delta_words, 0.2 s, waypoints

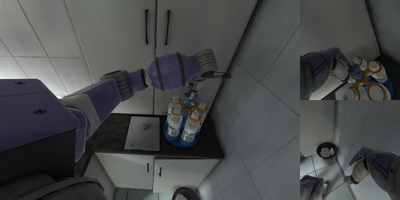R 248 840 -143, -28 96 5, 80 20 57, 25, tips 15 19 125, 15 75 126, 7 44 74, -10 40 66. L 195 356 464, -3 100 -1, -13 -1 -99, 9, tips 16 -28 125, 16 -60 126, 7 -45 63, -10 -44 56. Base. Head 40 40. Camera 1445, 0 64 77, 100 0 0

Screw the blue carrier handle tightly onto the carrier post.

R right 0 close 1t500500500i500500500m500500500r500500499 L right 1 tipnear 1 cw 22 close 9t502482495i503517494m500500500r500500500 B501500500
